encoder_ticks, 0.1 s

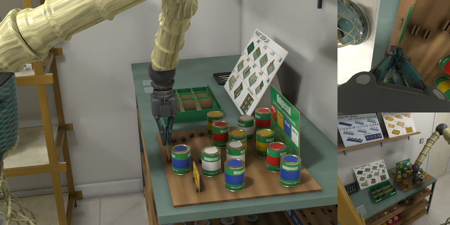R joints 125 40 26 124 -87 -44 8, 586 -252 911, 0 0 -100, 86 -52 0, 2. Torso joints 733. Base. Camera -255 -1405 1574, 55 74 -37, 79 -61 -5
3469,2504,2343,3459,1064,1547,2143,2,733,0,0,2048

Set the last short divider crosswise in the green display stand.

3500,2512,2350,3465,1099,1526,2131,0,734,0,0,2048
